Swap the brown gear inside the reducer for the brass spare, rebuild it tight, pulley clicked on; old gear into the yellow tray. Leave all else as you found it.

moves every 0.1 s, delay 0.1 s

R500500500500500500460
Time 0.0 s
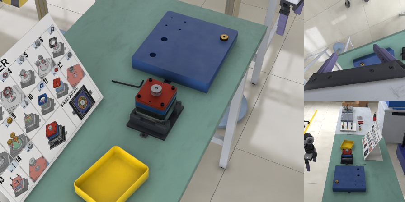C547 R598711519501600500441501419110e686675523

R497500499500501500460
R492500496500501501460e496489499
R483501492500503501500e489483502
R474501486500505500500e479480508
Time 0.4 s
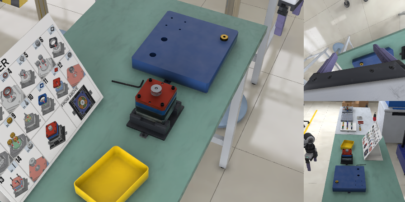C547 R596711519500600500440500420103e685673523

R463502481500507500460
R453502476500508500462
R446502473500510501500
R444501471499510501500e433494521
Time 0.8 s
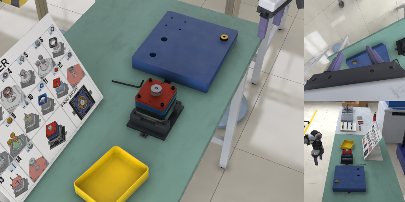C547 R580712510501600500432501427069e671664528

R443501470499511501500e429501519
R442501470500511500500e426505515
R443501470500511500500e427503507
R443500471500510501500e430502500
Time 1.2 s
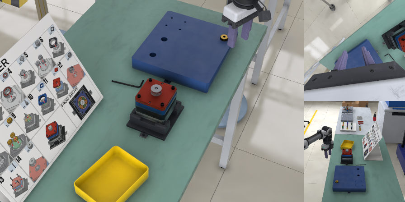C547 R556712498501600500421501438043e642662536

R443500471500510501500e431507496
R443500471500510501500e433505489
R443501471499511500500
R444500472500511500500
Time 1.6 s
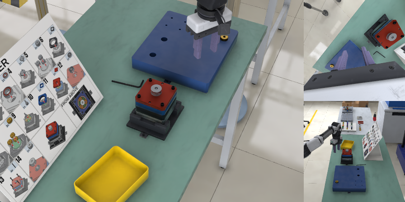C547 R530712484501600500412501452043e606663532

R448500473500510501500
R454500476500508501500e457497476
R462500481500507501500e466497478
R469499486500506501500e473498481
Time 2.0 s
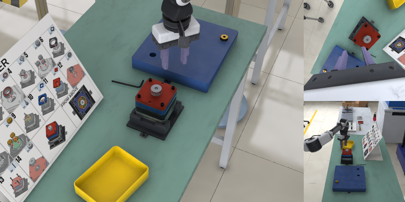C547 R511712474501600500407501464043e587662522

R478500490500504501500
R486500494500502501500
R493500497500501501500
R497500499
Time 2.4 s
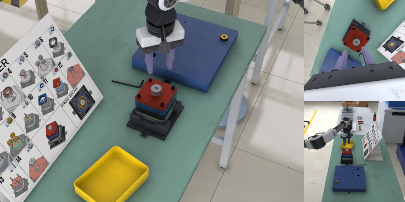C547 R504712471500600500405500467043e582663518

hold
hold
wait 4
R498504497
R497510495
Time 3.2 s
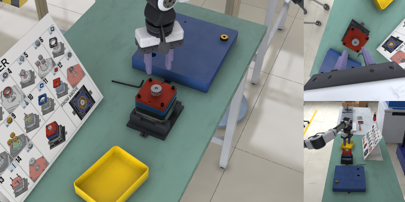C547 R503713471500600500405500468043e581663518

R497519496
R499526499500501500500
R500529500e497511503
R500529500e498510503
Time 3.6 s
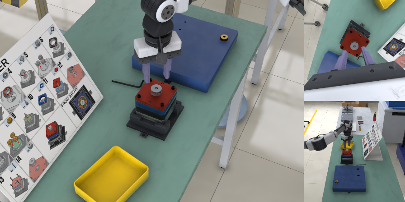C547 R503721469500600500405500468043e579666518

R499524500e498509502
R500520500
R500513500
R500508501
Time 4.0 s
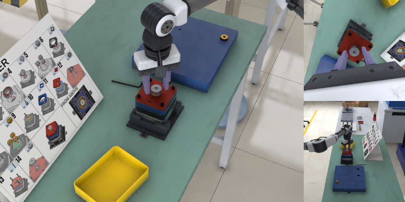C547 R503730469500600500405500468043e579670519

hold
R500501500
R500500500500500500460
R500500500500500500460
R500500500500500500460
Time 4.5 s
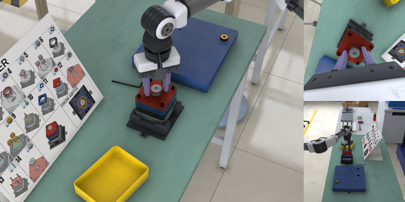C547 R503732470500600500405500468043e579671520

R500500500500500500460
hold
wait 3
R500498500
R500496500
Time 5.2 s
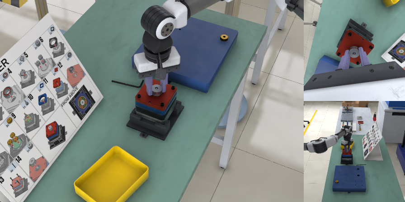C547 R503732470500600500405500468028e579671520

R500495500
R500495500
R500493500
R500492500
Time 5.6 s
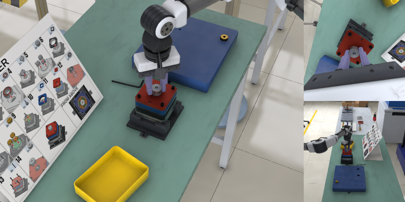C547 R502730470500600500405500468028e579671520

R501497500
R500498500
hold
R500498500
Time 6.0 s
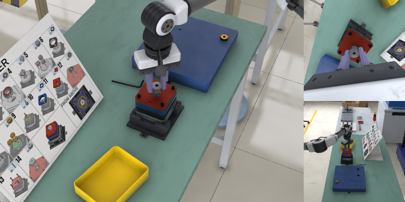C547 R503729470500600500405500468028e579670520

R500499500
hold
hold
R500495500
R500491500
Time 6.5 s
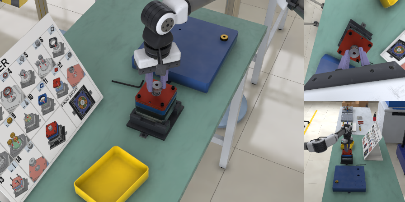C547 R503728470500600500405500468028e579670520

R500489500
R502491501500501500500
R507495507500504499500e507493503
R513498514500509499500
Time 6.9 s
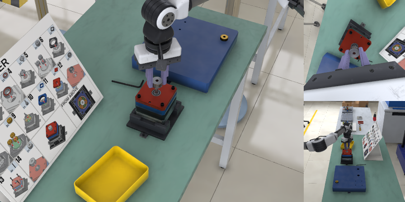C547 R504724471500600500404500471028e580668520

R521500523500516500500
R530500532500523500500e534503524
R538502541500528500500e544508529
R542505545500531500500e551506528
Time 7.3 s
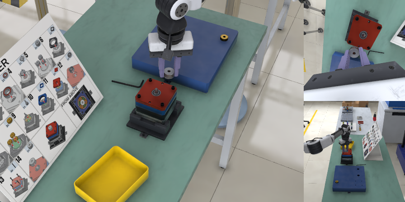C547 R513724481500600500400500495028e589667526

R541514545500531499500e552503523
R538522541500529499500e548504518
R532530535500525499500e541507514
R526532528500520500500
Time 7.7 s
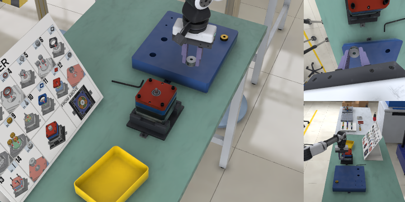C547 R530731498500600500407500537028e610669536

R519531520500514500500
R513527514500509500500
R507521507500505500500
R502516503
